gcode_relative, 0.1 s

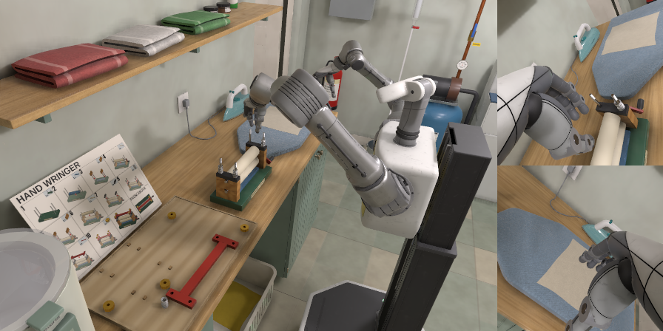R 412 -534 1106, 0 0 -100, 100 0 0, 104, tips 9 -10 133, 25 112 135, 7 113 135, -11 113 131. L 557 -48 1133, 3 -7 -100, -60 80 -8, 31, tips 15 -27 134, 26 -74 136, 7 -74 135, -11 -44 71. Base. Camera 164 1111 1747, 28 -79 -54, -93 -35 3

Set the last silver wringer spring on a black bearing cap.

T2 G91 G1 X0.8 Y24.0 Z0.9 A0.1 B0.1 C2.3 S30.9
